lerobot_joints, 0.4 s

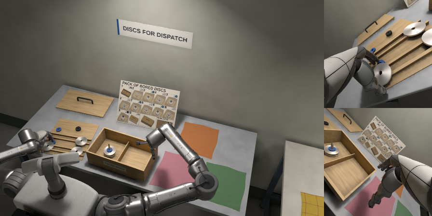R joints 68 73 -52 115 -107 69 -139, 576 -209 233, 0 0 -100, 95 30 0, 104, tips 9 -10 133, 25 112 135, 6 113 135, -11 113 131. L joints -5 75 -16 121 36 -54 52, 522 500 35, 3 0 -100, -99 -13 -3, 87, tips 10 1 134, 26 -103 136, 6 -102 135, -11 -43 71. Torso joints 691. Base. Camera -433 -581 1539, 70 23 -68, 33 -95 2
{"right_j1.pos": 67.5, "right_j2.pos": 73.5, "right_j3.pos": -51.9, "right_j4.pos": 114.6, "right_j5.pos": -107.4, "right_j6.pos": 69.4, "right_j7.pos": -138.5, "right_grip.pos": 100, "right_thumb_x.pos": 8.8, "right_thumb_y.pos": -10.0, "right_thumb_z.pos": 133.1, "right_index_x.pos": 24.9, "right_index_y.pos": 112.2, "right_index_z.pos": 134.9, "right_middle_x.pos": 6.5, "right_middle_y.pos": 112.7, "right_middle_z.pos": 135.3, "right_ring_x.pos": -11.4, "right_ring_y.pos": 113.1, "right_ring_z.pos": 131.3, "left_j1.pos": -4.7, "left_j2.pos": 74.9, "left_j3.pos": -15.7, "left_j4.pos": 120.9, "left_j5.pos": 36.5, "left_j6.pos": -53.6, "left_j7.pos": 52.2, "left_grip.pos": 84, "left_thumb_x.pos": 10.2, "left_thumb_y.pos": 0.6, "left_thumb_z.pos": 133.9, "left_index_x.pos": 25.5, "left_index_y.pos": -102.5, "left_index_z.pos": 135.6, "left_middle_x.pos": 6.4, "left_middle_y.pos": -101.9, "left_middle_z.pos": 135.2, "left_ring_x.pos": -10.8, "left_ring_y.pos": -43.5, "left_ring_z.pos": 71.2, "t1.pos": 690.8, "forward.pos": 0.0, "left.pos": 0.0, "turn_left.pos": 0.0}

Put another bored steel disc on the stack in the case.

{"right_j1.pos": 67.5, "right_j2.pos": 73.4, "right_j3.pos": -51.9, "right_j4.pos": 114.6, "right_j5.pos": -107.4, "right_j6.pos": 69.4, "right_j7.pos": -138.5, "right_grip.pos": 100, "right_thumb_x.pos": 8.8, "right_thumb_y.pos": -9.9, "right_thumb_z.pos": 133.1, "right_index_x.pos": 24.9, "right_index_y.pos": 112.2, "right_index_z.pos": 134.9, "right_middle_x.pos": 6.5, "right_middle_y.pos": 112.7, "right_middle_z.pos": 135.4, "right_ring_x.pos": -11.4, "right_ring_y.pos": 113.0, "right_ring_z.pos": 131.4, "left_j1.pos": -4.6, "left_j2.pos": 74.0, "left_j3.pos": -16.2, "left_j4.pos": 120.3, "left_j5.pos": 35.4, "left_j6.pos": -53.4, "left_j7.pos": 52.0, "left_grip.pos": 83, "left_thumb_x.pos": 10.3, "left_thumb_y.pos": 0.9, "left_thumb_z.pos": 133.9, "left_index_x.pos": 25.5, "left_index_y.pos": -102.1, "left_index_z.pos": 135.6, "left_middle_x.pos": 6.4, "left_middle_y.pos": -102.1, "left_middle_z.pos": 135.2, "left_ring_x.pos": -10.8, "left_ring_y.pos": -43.5, "left_ring_z.pos": 70.6, "t1.pos": 690.8, "forward.pos": -0.1, "left.pos": 0.1, "turn_left.pos": 0.0}
